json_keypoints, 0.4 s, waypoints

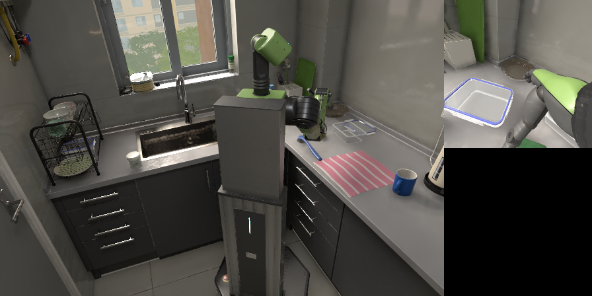R 737 -174 938, 21 34 -92, 84 -54 0, 96, tips 15 -35 107, 21 129 108, 4 129 109, -13 130 105. Base. Camera -993 -278 1710, 79 35 -51, 36 -93 -8
{"arm": {"points": [711.4, -215.0, 1048.1, 688.3, -142.9, 938.4, 785.9, -205.7, 937.9], "thumb": [14.7, -35.3, 106.9], "index": [21.3, 128.9, 107.6], "middle": [4.4, 129.2, 109.4], "ring": [-12.7, 129.9, 105.3]}, "base": [0.0, 0.0, 0.000]}

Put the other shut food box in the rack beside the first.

{"arm": {"points": [711.0, -214.2, 1036.0, 687.9, -142.1, 926.3, 785.4, -205.0, 925.8], "thumb": [14.5, -35.5, 106.4], "index": [21.2, 129.1, 107.3], "middle": [4.4, 129.3, 109.3], "ring": [-12.7, 129.9, 105.2]}}
